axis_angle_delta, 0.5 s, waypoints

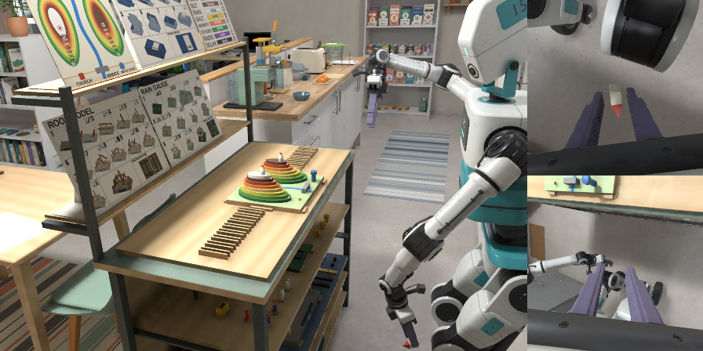R 449 -277 1073, 3 50 -86, -6 -86 -50, 33. L 242 124 432, -31 -15 -94, -45 89 1, 36. Base. Camera 288 1482 1574, 30 -88 -38, -95 -31 -4

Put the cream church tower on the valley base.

right position: 0.0 0.0 0.0; rotation: -0.57 -0.55 -0.61 0.4
left position: -0.5 -0.3 -1.5; rotation: -0.66 -0.75 -0.05 0.1
base: 0.1 0.0 0.0
